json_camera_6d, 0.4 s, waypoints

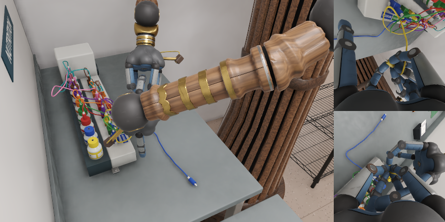R -76 -25 809, -5 100 0, -76 -4 -65, 0, tips 0 -10 178, 9 1 180, -1 9 181, -10 2 179. L -77 9 818, -1 2 100, -100 0 -1, 6, tips 0 12 162, 128 0 172, 2 -13 161, -116 0 177. Base. Camera 1562, 1 -78 -63
{"right": {"position": [-0.076, -0.025, 0.809], "rotation": [0.650, 0.028, -0.759, -0.758, -0.036, -0.651], "gripper": 0.000, "thumb": [0.000, -0.010, 0.178], "index": [0.009, 0.001, 0.180], "middle": [-0.001, 0.009, 0.181], "ring": [-0.010, 0.002, 0.179]}, "left": {"position": [-0.077, 0.009, 0.818], "rotation": [0.000, 1.000, -0.023, -1.000, 0.000, -0.005], "gripper": 0.006, "thumb": [0.000, 0.012, 0.162], "index": [0.128, 0.000, 0.172], "middle": [0.002, -0.013, 0.161], "ring": [-0.116, 0.000, 0.177]}, "base": [0.000, 0.000, 0.000]}

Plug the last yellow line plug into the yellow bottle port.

{"right": {"position": [-0.076, -0.024, 0.809], "rotation": [0.651, 0.029, -0.759, -0.758, -0.037, -0.651], "gripper": 0.000, "thumb": [0.000, 0.009, 0.165], "index": [-0.024, 0.000, 0.156], "middle": [0.000, -0.023, 0.156], "ring": [0.022, 0.000, 0.157]}, "left": {"position": [-0.077, 0.009, 0.818], "rotation": [0.001, 1.000, -0.024, -1.000, 0.000, -0.004], "gripper": 0.000, "thumb": [0.000, 0.005, 0.154], "index": [0.133, 0.000, 0.168], "middle": [0.000, 0.000, 0.149], "ring": [-0.128, 0.000, 0.171]}, "base": [0.000, 0.000, 0.000]}
